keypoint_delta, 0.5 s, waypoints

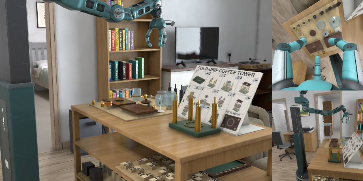R 126 82 1995, 0 100 0, -38 0 -92, 70, tips 0 -43 153, 38 22 153, -37 22 152. Base. Camera 1273, 0 18 98, 100 1 0

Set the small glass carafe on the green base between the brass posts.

R498500502501501505499501497t500500500i500500500m500500500 B504500463
